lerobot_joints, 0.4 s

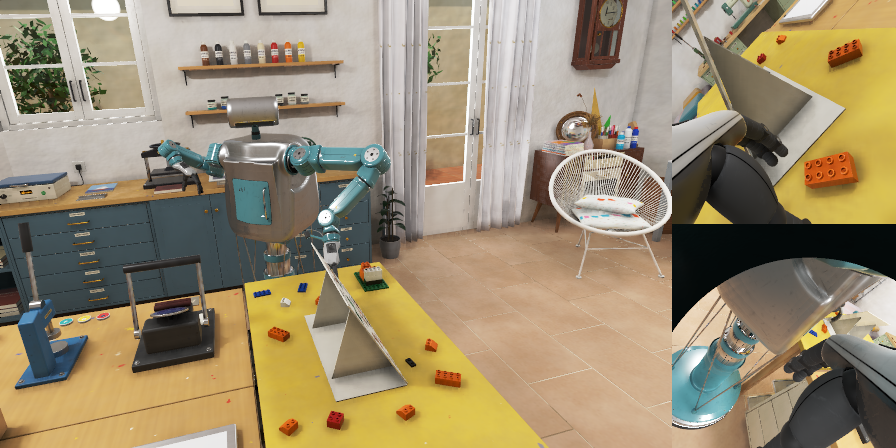R joints -54 41 89 136 129 -115 -74, 102 -398 291, 1 0 -100, 0 100 0, 96, tips 15 -12 123, 21 106 124, 4 106 125. L joints 52 100 -99 131 6 -54 115, 284 476 77, 1 0 -100, -78 -62 -1, 76, tips 15 -1 124, 21 -92 125, 4 -92 125. Torso joints 337. Base. Camera 1419 1199 756, -81 -49 -33, -50 86 -5
{"right_j1.pos": -53.9, "right_j2.pos": 40.6, "right_j3.pos": 89.0, "right_j4.pos": 136.2, "right_j5.pos": 128.9, "right_j6.pos": -115.0, "right_j7.pos": -74.1, "right_grip.pos": 100, "right_thumb_x.pos": 15.1, "right_thumb_y.pos": -12.0, "right_thumb_z.pos": 123.1, "right_index_x.pos": 21.2, "right_index_y.pos": 105.7, "right_index_z.pos": 124.2, "right_middle_x.pos": 4.1, "right_middle_y.pos": 106.2, "right_middle_z.pos": 125.3, "left_j1.pos": 51.5, "left_j2.pos": 100.3, "left_j3.pos": -98.6, "left_j4.pos": 131.4, "left_j5.pos": 6.3, "left_j6.pos": -53.7, "left_j7.pos": 114.7, "left_grip.pos": 80, "left_thumb_x.pos": 15.1, "left_thumb_y.pos": -0.8, "left_thumb_z.pos": 124.4, "left_index_x.pos": 20.9, "left_index_y.pos": -92.3, "left_index_z.pos": 125.1, "left_middle_x.pos": 3.6, "left_middle_y.pos": -92.1, "left_middle_z.pos": 124.9, "t1.pos": 336.9, "forward.pos": 0.0, "left.pos": 0.0, "turn_left.pos": 0.0}

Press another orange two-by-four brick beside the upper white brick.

{"right_j1.pos": -53.9, "right_j2.pos": 40.6, "right_j3.pos": 89.0, "right_j4.pos": 136.2, "right_j5.pos": 128.9, "right_j6.pos": -115.0, "right_j7.pos": -74.2, "right_grip.pos": 100, "right_thumb_x.pos": 15.0, "right_thumb_y.pos": -11.9, "right_thumb_z.pos": 123.1, "right_index_x.pos": 21.2, "right_index_y.pos": 105.6, "right_index_z.pos": 124.3, "right_middle_x.pos": 4.0, "right_middle_y.pos": 106.2, "right_middle_z.pos": 125.3, "left_j1.pos": 57.6, "left_j2.pos": 77.6, "left_j3.pos": -88.0, "left_j4.pos": 116.6, "left_j5.pos": 25.6, "left_j6.pos": -71.8, "left_j7.pos": 111.8, "left_grip.pos": 79, "left_thumb_x.pos": 15.2, "left_thumb_y.pos": -0.9, "left_thumb_z.pos": 124.5, "left_index_x.pos": 20.7, "left_index_y.pos": -92.1, "left_index_z.pos": 125.0, "left_middle_x.pos": 3.6, "left_middle_y.pos": -92.3, "left_middle_z.pos": 124.9, "t1.pos": 336.9, "forward.pos": -0.2, "left.pos": 0.1, "turn_left.pos": 0.0}
